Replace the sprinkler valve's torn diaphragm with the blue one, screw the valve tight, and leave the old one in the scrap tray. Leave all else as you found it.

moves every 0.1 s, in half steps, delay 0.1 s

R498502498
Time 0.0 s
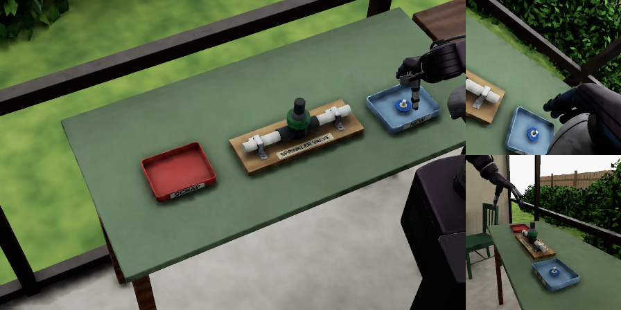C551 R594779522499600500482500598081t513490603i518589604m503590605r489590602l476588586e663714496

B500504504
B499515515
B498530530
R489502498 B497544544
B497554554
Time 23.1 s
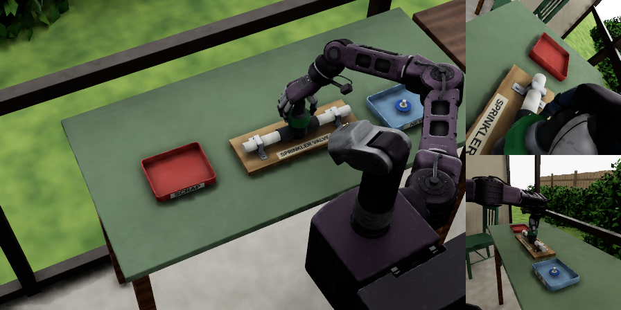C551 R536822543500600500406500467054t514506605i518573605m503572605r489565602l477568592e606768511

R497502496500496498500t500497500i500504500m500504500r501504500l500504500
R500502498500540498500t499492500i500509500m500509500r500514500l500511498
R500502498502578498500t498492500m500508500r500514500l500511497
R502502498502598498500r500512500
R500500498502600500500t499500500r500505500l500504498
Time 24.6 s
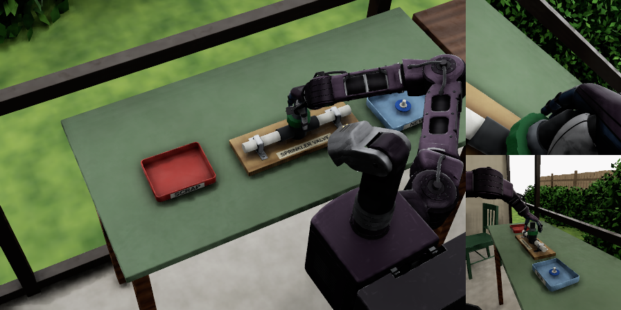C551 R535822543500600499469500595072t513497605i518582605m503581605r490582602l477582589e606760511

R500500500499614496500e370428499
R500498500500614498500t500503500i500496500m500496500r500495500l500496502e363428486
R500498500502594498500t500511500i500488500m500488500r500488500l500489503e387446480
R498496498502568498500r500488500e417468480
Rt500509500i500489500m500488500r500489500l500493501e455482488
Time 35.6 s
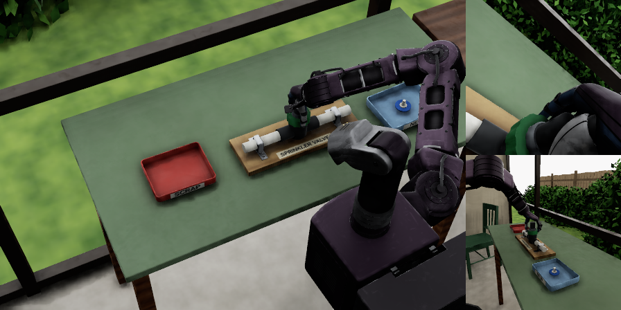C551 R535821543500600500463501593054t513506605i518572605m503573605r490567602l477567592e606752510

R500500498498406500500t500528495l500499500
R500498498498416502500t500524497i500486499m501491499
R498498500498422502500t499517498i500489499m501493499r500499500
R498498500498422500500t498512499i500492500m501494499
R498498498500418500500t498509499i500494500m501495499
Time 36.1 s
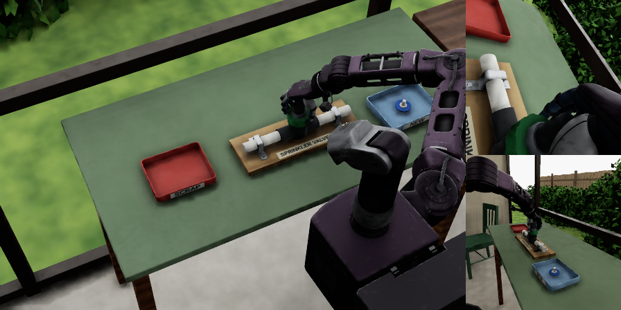C551 R536821543501600500409501540053t514507605i518572605m503572605r489566602l477567592e614755508

R498498498498412500500
R498498498498404500500t498514499i499492500m501494499
R498496498498404502500t498518498i499490499m500493499r500497499
R497500496498418502500
R497500496498442500500t500518499
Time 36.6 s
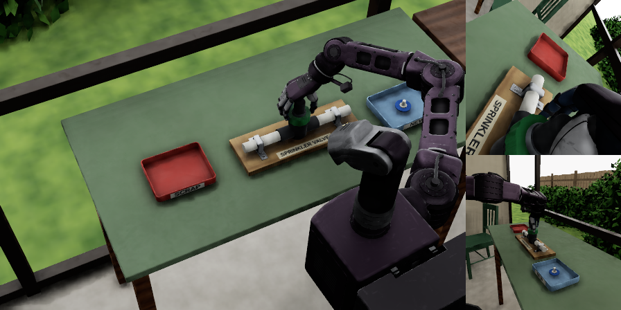C551 R536820543500600501405500467054t513506604i518572605m503572605r489566602l477567592e606765511

Rt500516499i500492500
R497502496500490498500t500515499m501494499r501499500
R498502498t499515499i499493500m501495500
Ri499493500
Rt500515499
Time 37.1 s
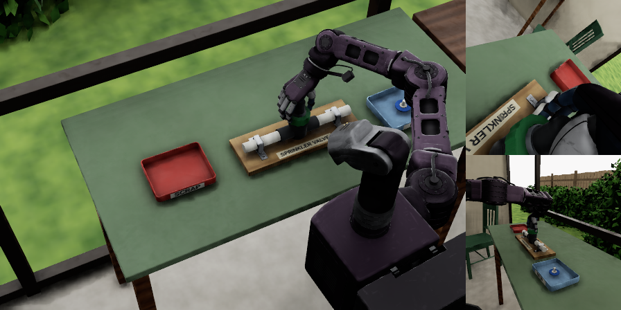C551 R536820543500600500417500444054t513506604i518572605m503572605r490566602l477567592e599767513

Rt500514499r500499500
Rt500506500i500497500m500498500
Rt500499500i500501500m500501500r500501500l500501500
Rt500497500i500503500m500503500r500503500l500503500
Rt500496500i500505500m500505500r500505500l500505500
Rt500495500i500506500m500506500r500512500l500510499
Rt500497500i499504500
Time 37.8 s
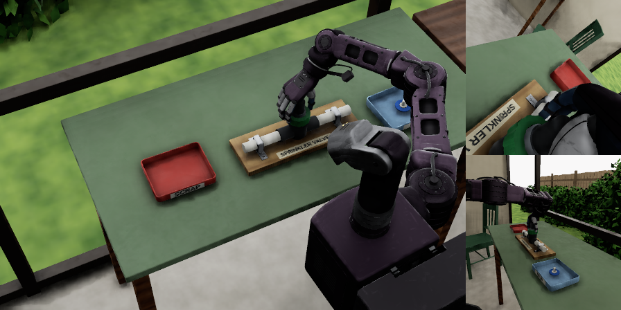C551 R535820543500600500417500444060t513502604i518575605m503575606r490569602l476570592e599767513

Rm500502500l501505499
Rl500503499
R500494498500506500500t500501500
R500486498500512500500t500504500i500497500m500497500r500497500l500497501e514484499
R500480498500522500500t500513500i500488500m500489500r500488500l500489501e522480496
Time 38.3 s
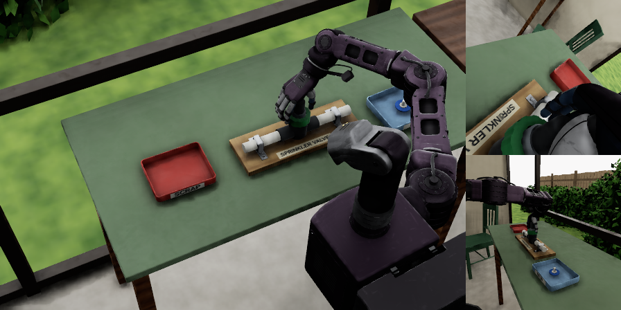C551 R535820543500600500417500445067t513499604i517579605m503579606r490579602l477579590e600767513

R500478498500530500500t500513500i500488500m500489500r500488500e528480495
R498482498500536500500t500512500i500489500m500488500r500488500l500488500e531480492
R500486498500538500500t500503500i500496500m500495500r500495500l500497500e531482492
R498490498500538500500t500505499i500497499m500498499r500495500l500496500
R498490500500536500500t500503500i500495500m500495500r500496500l500497500
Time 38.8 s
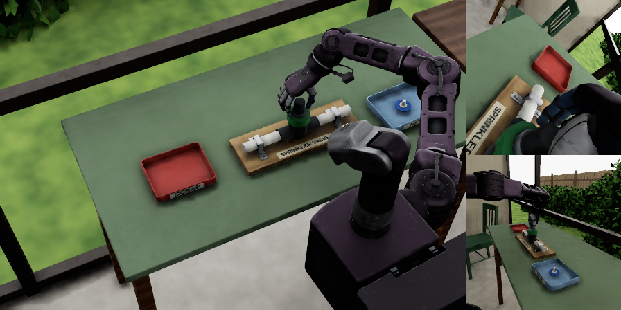C551 R535815543500600500405500467039t513514604i517565605m503565606r490564602l477565592e606762511

R500494500500530500500t500504500m500495500
R500494498500520500500t500503500
R500498498500512500500t500507499i500497499m500498499
Rt500501500i500499500m500499500
Rt500504500i500497500m500498500
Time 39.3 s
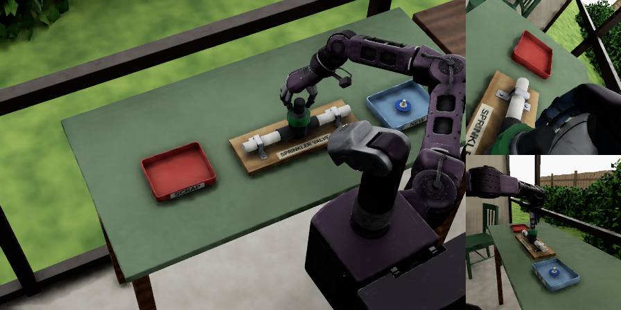C551 R535813543500600500401500489028t513519604i517560605m503560605r490560602l477562592e611760510

Rt500509498i500494499m500496499r500493500l500494500
Rt501517495i500490497m500495498
Rt501513497i500492498r500495500
Rt501514496i500491498m500496499r500497500l500496500
Rr500498500
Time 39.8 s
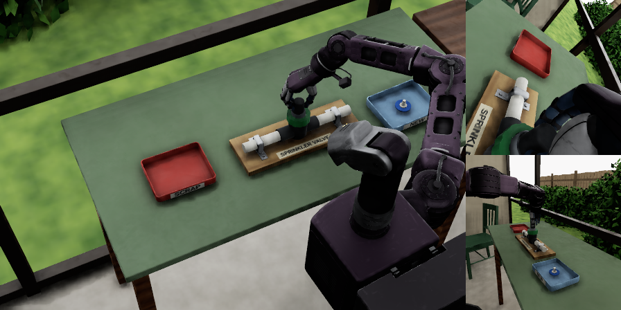C551 R535813543500600500401500490022t513523604i518557605m503557604r490554602l477556592e611760510

Rt502515496i499490498m500495499r500498500
Ri499489497r500498500
Rt502516496m500494499l500499500
Rt502517495i500489497
hold
R498504498
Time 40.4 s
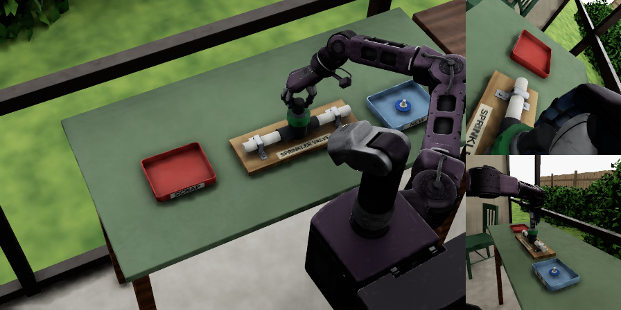C551 R535813543500600500401500490021t513523604i518557605m503556605r490551602l476553592e611760510

hold
hold
R498494498
R498486498
R498484500
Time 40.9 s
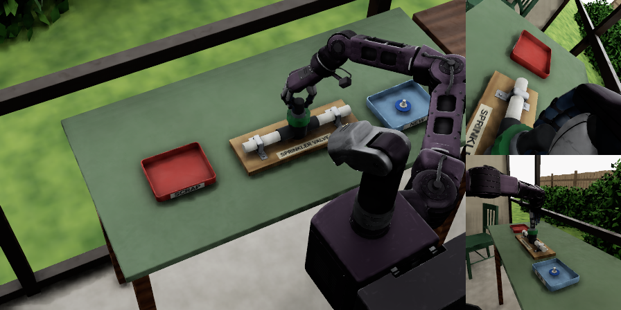C551 R535813543500600500401500490021t513523604i518557605m503556605r490551602l476553592e611760510

R498488498
R498492498
R498492498
R498492498
R498490498
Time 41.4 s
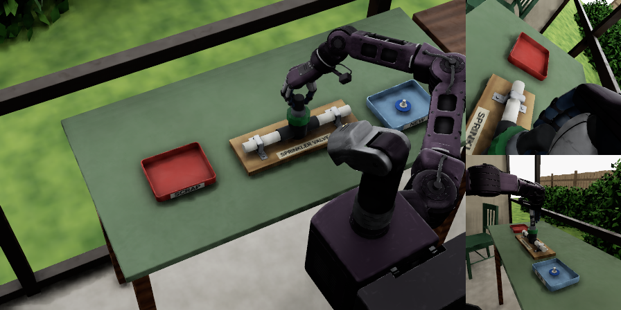C551 R535810543500600500401500490021t513523604i518557605m503556605r490551602l476553592e611759510

R498476500500504500500
R497460507502508500500
R492458524502516500500
R485472543500524500500
R477498563500530500500e457492512
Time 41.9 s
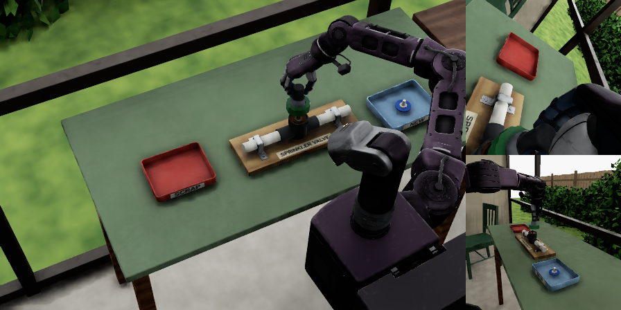C551 R535803545500600500400500495021t513523604i518557605m503556605r490551602l476553592e610756509

R473522578500532500500e444502514
R472548582502534500500
R474572580502534500500
R482596558502528500500
R490608532502518500500
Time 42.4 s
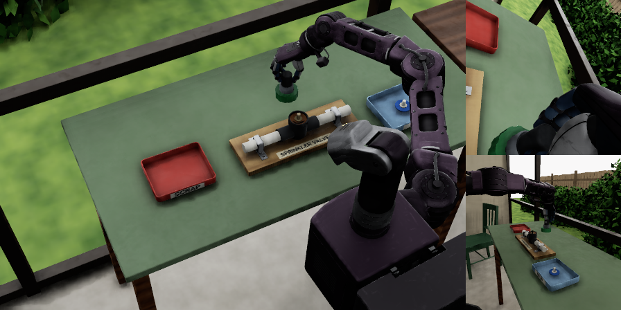C551 R528812565500600499403500524021t513523604i518557605m503556605r490551602l476553592e597759513

R498600511502510500500
R498580500
R500556498e492526499
R500538498i498489497m501494498e495514497
R500520498
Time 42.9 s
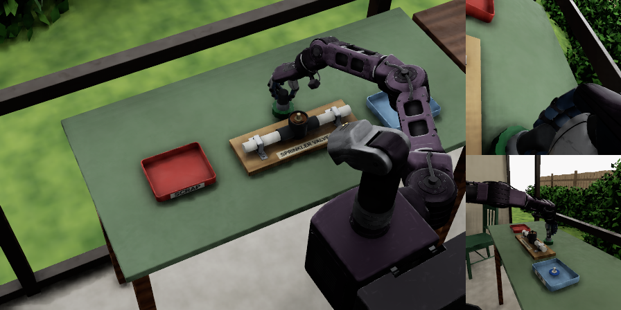C551 R527831568500600500405500530021t513523604i518557605m503556605r490551602l476553592e591771513

R500510498500502500500
hold
hold
hold
Rt501509498i500494499m500497499
Rt500501500i500499500m500499500
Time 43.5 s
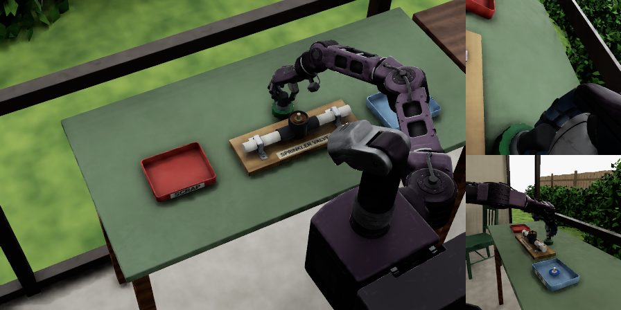C551 R527833568500600500405500531021t513523604i517557605m503556605r490551602l476553592e590771513

Rt500498500i500502500m500502500r500502500l500502500
Rt500496500i500504500m500505500r500505500l500505500
Rt500490500i500510500m500511500r500511500l499515500
Rl500511500
Rt499494500i501505500m500506500r500510500l501510500
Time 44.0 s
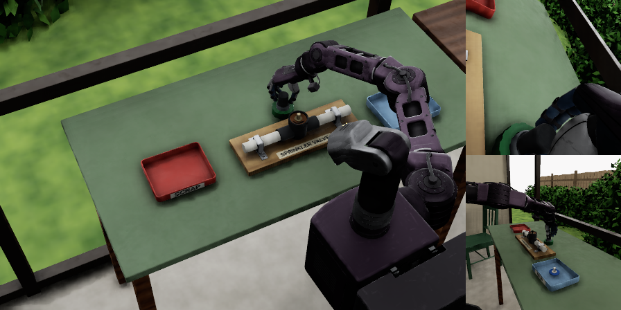C551 R527833568500600500405500531028t513519604i517560605m503559605r490554602l476556592e590771513

Rm500501500r500507500
hold
hold
R500492498
R500474498
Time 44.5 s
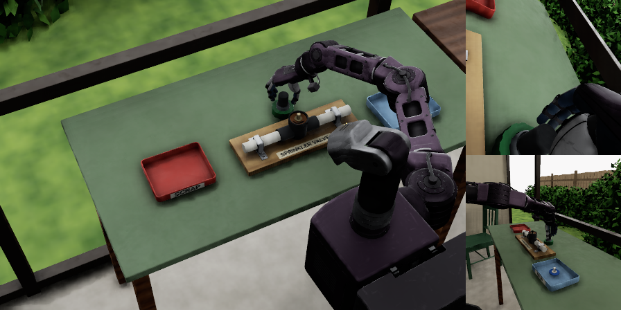C551 R527833568500600500405500531043t512511604i518567606m503567605r490567602l477569592e590771513

R501450494500502500500
R503426485500504500500
R508416466500508500500t500513500i500488500m500488500r500488500l500489500
R516422442502512500500t500505500i500498500m500499500r500494500l500494500e567422486
R523442425500514500500t501508499i500496499m500498499r500494500l500494500e571424479
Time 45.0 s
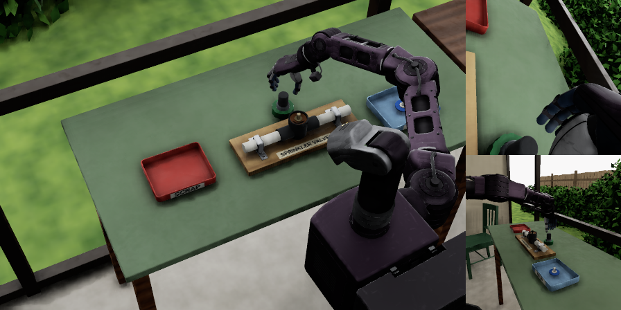C551 R528820565500600500406500533038t512514605i518565606m503564606r490565603l477566592e596763513

R526460418500514500500t500504500i500494500m500495500r500495500l500496500
R523484423498514500500t500503500i500494500m500495500
R518506432498514500500t500502500i500495500m500495500l500496500e548494483
R515528447498510500500t500502499e535510490
R508546468500508500500t500506499i500496499m500498499e520520496
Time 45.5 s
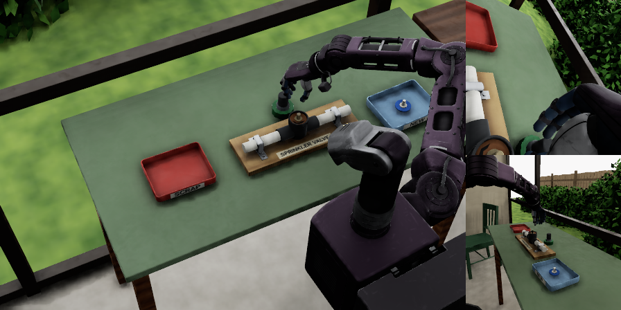C551 R534812547500600501410499544022t513522604i518556606m503557605r490555603l477558592e612750508

R503552485t500501500i500498500m500499500e503526504
R499546494t500503500i500497500m500498500e501526504
R500530498t500497501i500501500m500501500e497522505
R500514498t500499501m500499500
Ri500502500
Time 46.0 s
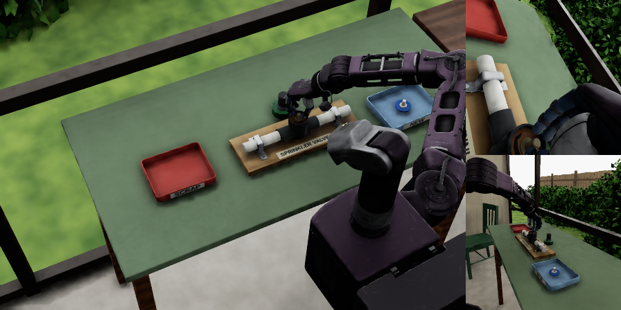C551 R535821543500600500412499547016t513525604i518553605m503555605r490555603l477556592e614756508

hold
Rt500506500i500496500m500495500r500494500l500494500
hold
Rt500506500i500495500m500495500r500494499l500494499
Rt500505500i500496500m500495500r500494499l500493499
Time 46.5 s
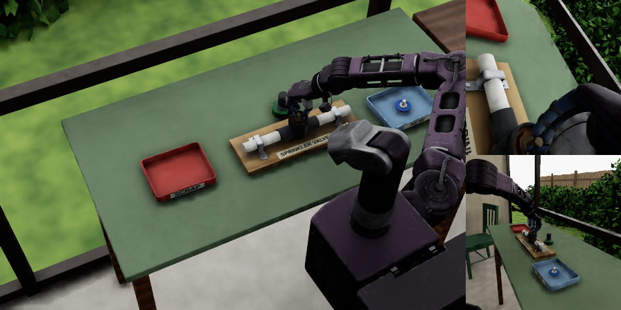C551 R535822543500600500412499547010t513528605i518551605m503551605r490550603l477551592e614756508

Rt500501500i500496500m500495500r500494500l500494500
Rt500500499i500495500m500495500l500495500
Rm500495500r500497500
Rt500507498i500499499m500500499r500498500
Rt501509498
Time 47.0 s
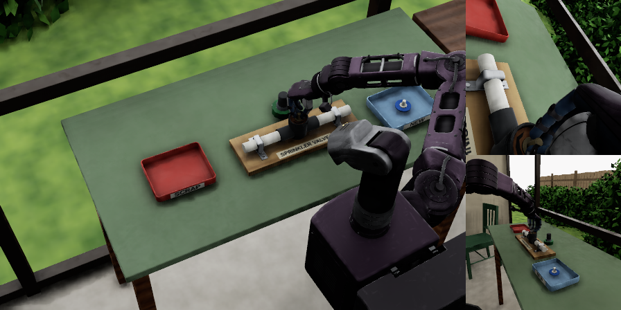C551 R535822543500600500412499547005t513528605i518546606m503545606r490543602l476544592e614756508

hold
Rt501506499i499498500m500499500
Ri499497499
Ri499496499m500498499
Rt501506498
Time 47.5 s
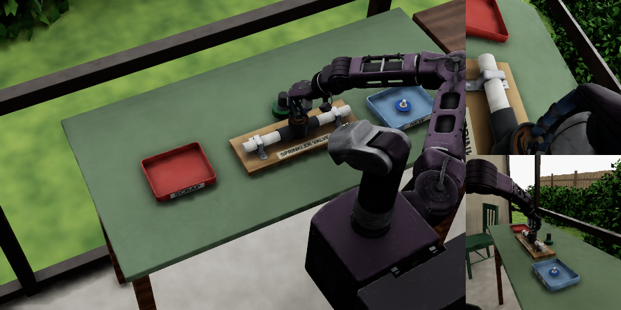C551 R536822543500600500412499547004t513531605i518548606m503546605r490542602l476544592e614756508

R498490498t501507498
R496474499
R489458496
R478450492500502500500t500506498i500496498
R458464483
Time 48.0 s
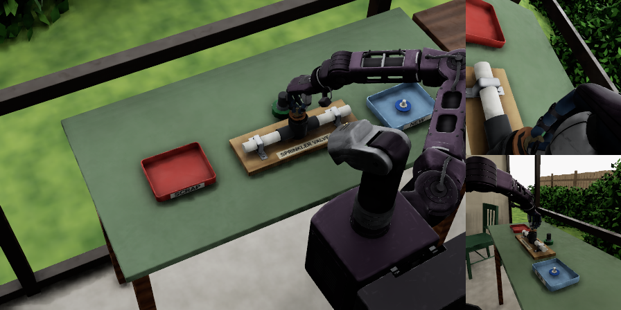C551 R534816543500600500412499548003t513532604i517548606m503546605r490542602l476544592e615754508

R438484475500502498500
R414506465500502498500e428486519
R399518459e412490520
R388524455500502500500e400498518
R388524455e395504513
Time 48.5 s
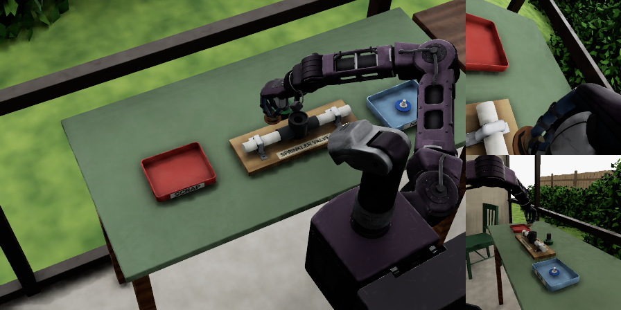C551 R516814535501600500413501549003t512532604i518548605m503546605r490542602l476544592e601750511

R386522454500504502500
R386522454
R386522454
R388522455502502500500e387516484
R388522455e388518476
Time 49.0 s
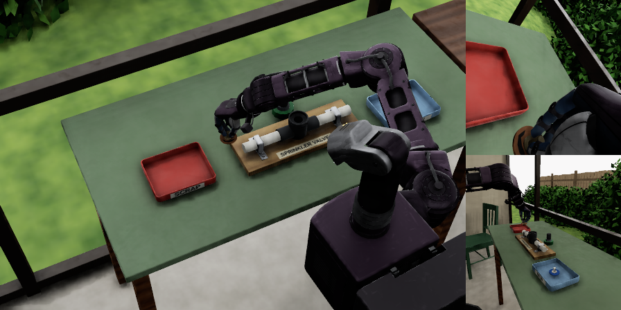C551 R488819524500600500414501551003t512532604i518548605m503546605r490542602l476544592e575753512

R390522455500502502500e393522469
R403522461500502502500
R421522468
R449526479502502502500
R471532487
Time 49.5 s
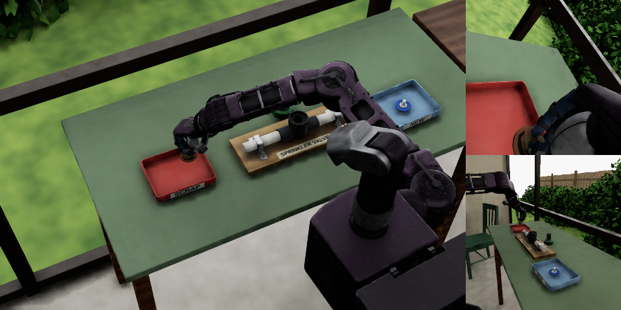C551 R465825515501600500415501552003t512532604i518548605m503546605r490542602l476544592e551759504

R489526496
R496514499500502500500
hold
R500500500500500500500
hold
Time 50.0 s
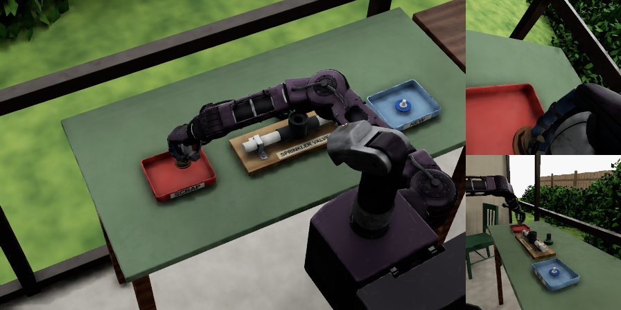C551 R463828514500600500415500553003t512532604i518548605m503546605r490542602l476544592e546763502

hold
hold
hold
R502502498
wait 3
R484504503
R470508505
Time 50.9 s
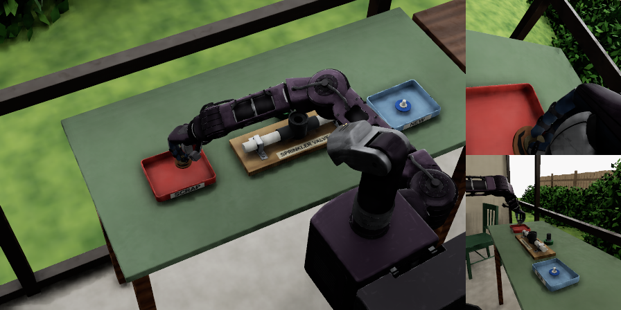C551 R463828514500600500415500553003t512532604i518548605m503546605r490542602l476544592e547763502

R470522505
R480536504
R492542501e490540492
R498538500t501504499m500499500
R500524498t500501500i500499500
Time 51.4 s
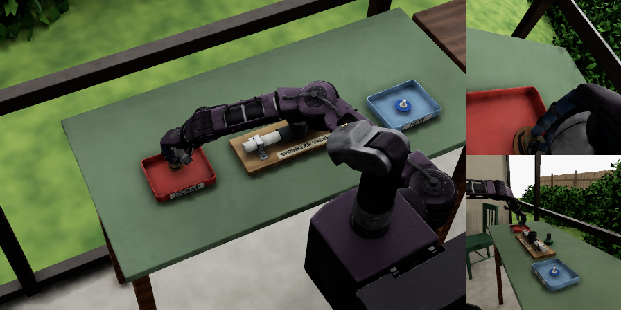C551 R458834515500600500415500553003t512532604i518548605m503546605r490542602l476544592e542769499

R500512498t500499500i500501500m500501500r500501500l500501500
Rt500497500i500503500m500503500r500504500l500504500
Rt500495500i500505500m500506500r500506500l500505500
Rt500493500i500507500m500508500r500508500l500510500
Rt500495500i500504500r500507500l500507500
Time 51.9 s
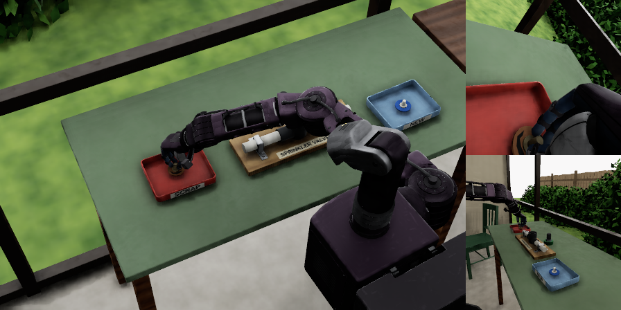C551 R458837515500600500415500553009t512529605i518551605m503549605r490545602l477547592e541772499

Ri500501500r500507500l500507500
Rr500505500
hold
hold
R502478500500506500500
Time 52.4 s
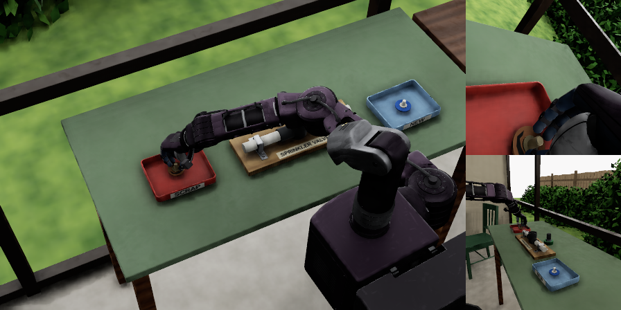C551 R458837515500600500415500553019t512524605i518555605m503555605r490554602l476556592e541772499

R508454501500512500500
R528428509500520500500
R554422517500526500500
R582438528500526500500
R602464534500526500500e586454539
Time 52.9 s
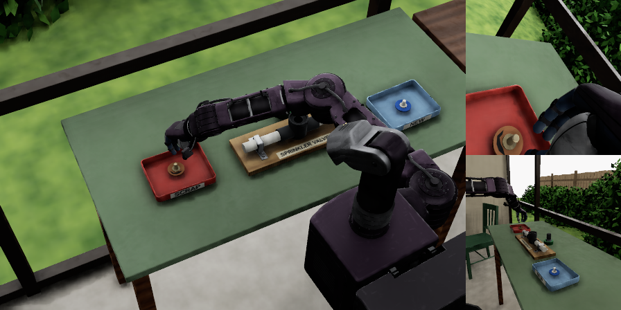C551 R463825517500600500422500563019t512524605i518554605m503555605r490555602l476556592e547763502

R615486538500524498500e598468537
R619496537500522498500e597476531
R619500537500522498500e598484525
R619500539500522498500e601484518
R619502539498522498500e600490512
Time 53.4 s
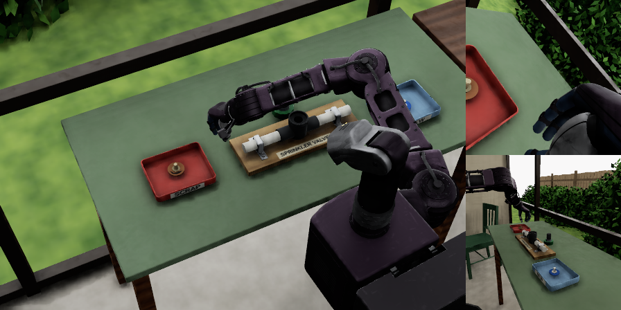C551 R489820526500600501436499577019t512524605i518554605m503555605r490555602l476556592e569755511

R617500540498522500500
R617502538500522500500
R617500538500520498500
R617500538500520498500e595496487
R617500538500522498500
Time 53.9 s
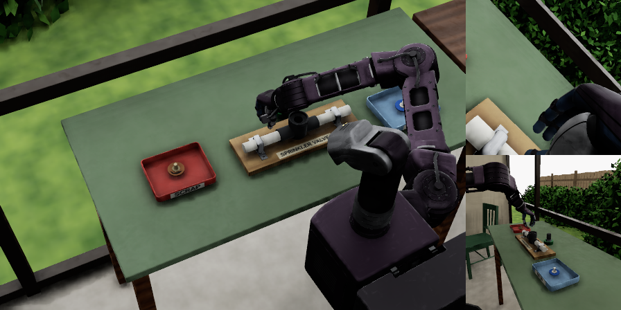C551 R518819536499600500451499587019t512524605i518554605m503555605r490555602l476556592e595755513

R615500538500522498500
R615500538500522498500
R617500538500522500500e584506469
R617500538500520500500
R615500538500520500500
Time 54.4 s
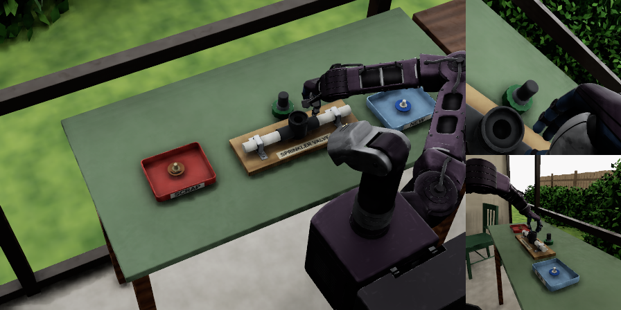C551 R547819546500600500468500595019t512524605i518554605m503555605r490555602l476556592e617756507

R615500538500522498500
R617498538500522498500
R615498538500522498500
R615500538500522500500
R613500539502522500500e540508464
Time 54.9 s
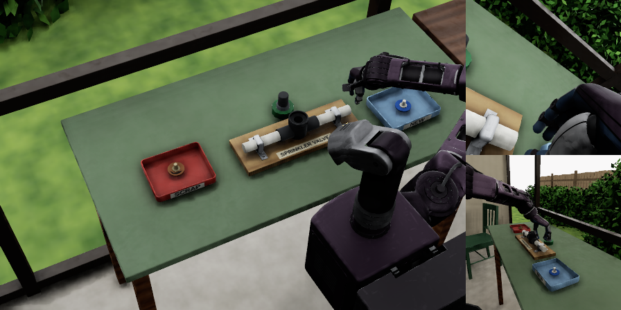C551 R575818556500600500486500599019t512524605i518554605m503555605r490555602l476556592e635759497

R610500537502520500500
R606502536502520498500
R593518530500522498500
R573534523500524498500
R545548514500522500500
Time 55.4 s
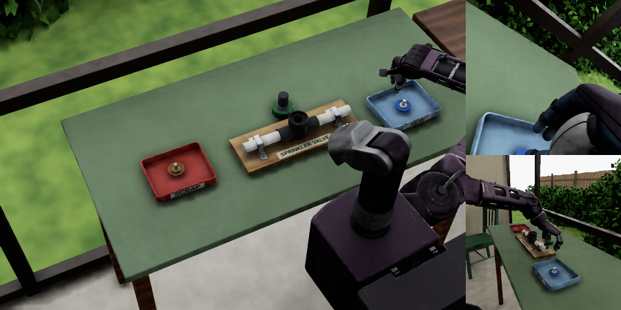C551 R600818565500600500502500600019t512524605i518554605m503555605r490555602l476556592e643762490

R521550506502518500500
R506534501
R500514500
R498502500500502500500
hold
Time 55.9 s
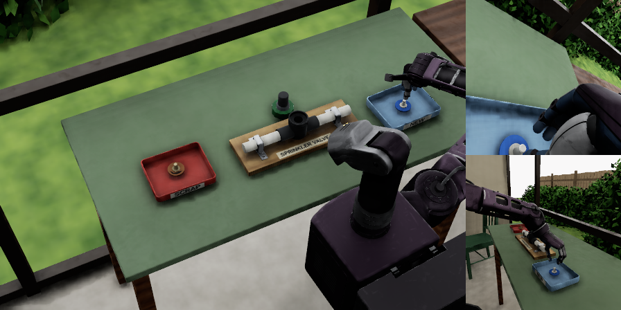C551 R609828568500600500516500599019t512524605i518554605m503555605r490555602l476556592e642764491

hold
R500520500
R500540502
R500550502
R500544502
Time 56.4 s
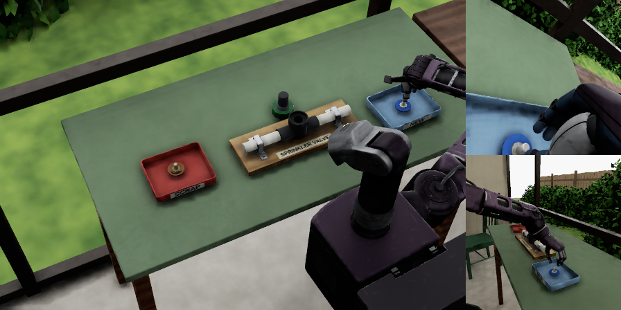C551 R609831568500600500516500599019t512524605i518554605m503555605r490555602l476556592e641764492

R500528498
R500512498
hold
Rt500506500i500495500m501495500r500495500l500495500
hold
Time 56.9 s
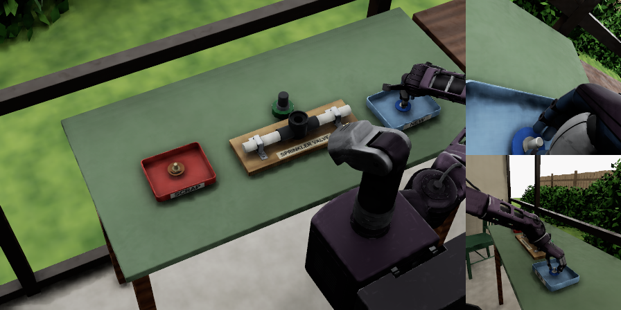C551 R609837568500600500516500599019t512524605i518554605m503555605r490555602l476556592e639766493

Rt500506500i500495500m500495500r500494500l501495500
Rt500505500i500495500m500495500r500494500l501495500
Rt500505500i500495500m500495500r500494500l500495500
Rt500505500i500494500m500495500r500494500l500495500
Rt500503499i500498499m500499500r500495500l500495500
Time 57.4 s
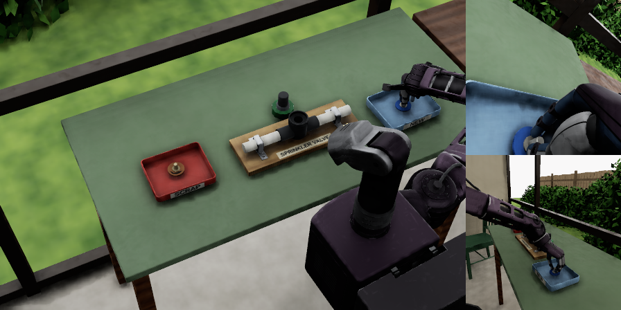C551 R609837568500600500516500599005t512531605i518548606m503548605r489546603l477549592e639766493

Rt501507497i499497498m500499499
Rt501508497
Rt501509498i499495499m500497499r500498499l500498500
Rt501507498l500498500
Rr500499500
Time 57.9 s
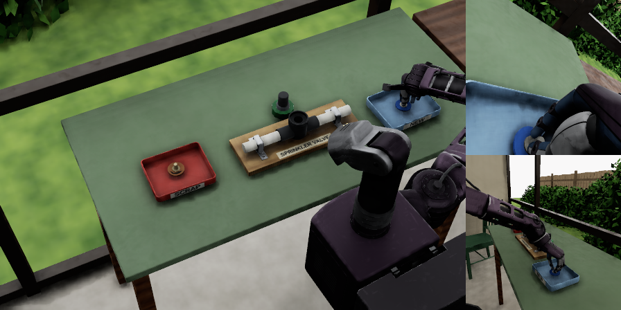C551 R609837568500600500516500599003t512532605i517548606m503548606r489541602l477543592e639766493

hold
hold
R498484498500498500500
R498464498
R491432496500492500500
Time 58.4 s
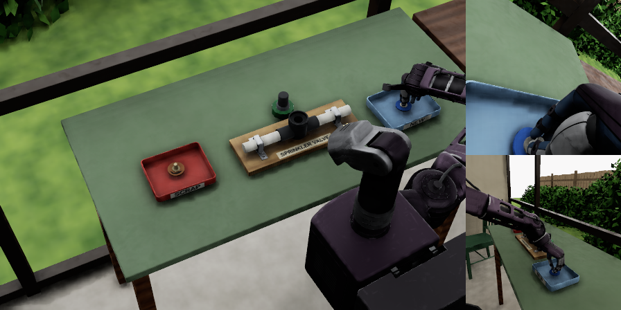C551 R609837568500600500516500599003t513532605i517547606m503547606r489540602l477542592e639765493

R478410492500486500500
R452406484500478498500
R429414476500472498500
R407440468500470500500
R392462465500470500500t499507498i500495498
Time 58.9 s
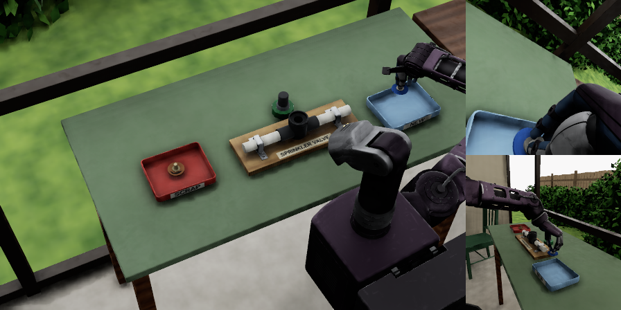C551 R603819566500600500505500600003t513532605i517547606m503547606r489540602l477542592e643762490

R383480462500468500500
R381488461498468500500e465480531
R381492459498468500500e457474534
R381492459500470500500
R381492459500470500500
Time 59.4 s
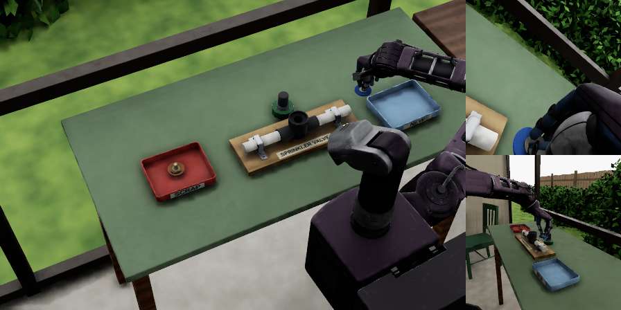C551 R574810556500600500476500597002t512532605i518546606m503547606r489540602l477542592e635758496

R381492459500470502500
R385492460498470502500
R392496463498472500500t501507498m501496498e437480532
R407506468500474500500
R426520475500476500500
